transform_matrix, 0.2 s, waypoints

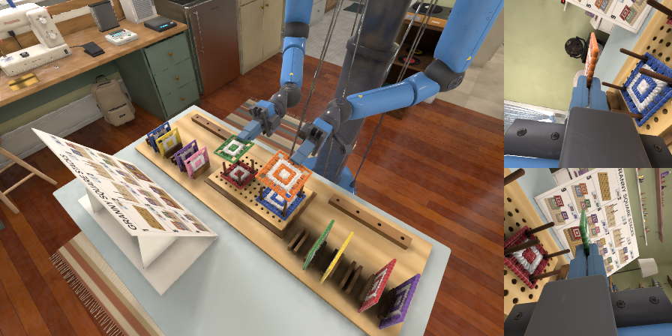R 522 -76 155, 99 -1 -12, 11 -19 98, 6. L 501 87 157, 99 1 -11, -11 -19 -98, 6. Base. Camera 891 278 634, -48 -43 -77, -64 76 -2
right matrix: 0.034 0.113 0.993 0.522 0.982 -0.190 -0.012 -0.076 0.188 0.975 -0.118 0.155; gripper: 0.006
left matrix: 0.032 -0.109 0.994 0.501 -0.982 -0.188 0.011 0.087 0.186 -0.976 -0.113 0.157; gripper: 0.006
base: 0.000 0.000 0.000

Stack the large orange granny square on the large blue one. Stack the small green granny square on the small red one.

right matrix: 0.007 0.039 0.999 0.519 0.998 -0.061 -0.005 -0.069 0.061 0.997 -0.039 0.135; gripper: 0.000
left matrix: 0.005 -0.040 0.999 0.498 -0.998 -0.066 0.002 0.085 0.066 -0.997 -0.040 0.134; gripper: 0.000
